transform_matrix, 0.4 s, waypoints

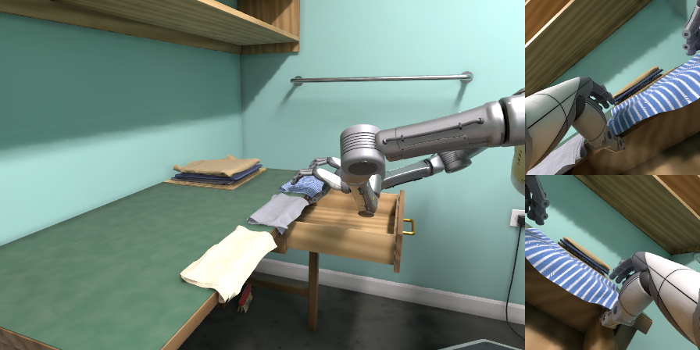R 765 -235 798, 75 13 -65, 64 11 76, 72, tips 11 7 134, 25 95 135, 7 95 135, -11 96 132. L 735 -18 806, 76 8 -64, -64 -7 -76, 72, tips 11 -7 134, 25 -95 135, 6 -95 135, -11 -96 131. Base. Camera 265 1093 1171, 48 -84 -25, -87 -50 -1
right matrix: -0.176 0.636 0.751 0.765 0.984 0.115 0.133 -0.235 -0.002 0.763 -0.646 0.798; gripper: 0.072; thumb: 0.011 0.007 0.134; index: 0.025 0.095 0.135; middle: 0.007 0.095 0.135; ring: -0.011 0.096 0.132
left matrix: 0.104 -0.640 0.761 0.735 -0.995 -0.069 0.078 -0.018 0.003 -0.765 -0.644 0.806; gripper: 0.072; thumb: 0.011 -0.007 0.134; index: 0.025 -0.095 0.135; middle: 0.006 -0.095 0.135; ring: -0.011 -0.096 0.131
base: 0.000 0.000 0.000

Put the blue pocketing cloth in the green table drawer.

right matrix: -0.176 0.636 0.751 0.763 0.984 0.115 0.133 -0.235 -0.001 0.763 -0.646 0.802; gripper: 0.059; thumb: 0.013 0.014 0.134; index: 0.025 0.087 0.135; middle: 0.007 0.087 0.135; ring: -0.011 0.088 0.132
left matrix: 0.104 -0.641 0.761 0.734 -0.995 -0.069 0.078 -0.019 0.003 -0.765 -0.644 0.806; gripper: 0.059; thumb: 0.013 -0.013 0.134; index: 0.025 -0.087 0.135; middle: 0.006 -0.087 0.135; ring: -0.011 -0.087 0.131
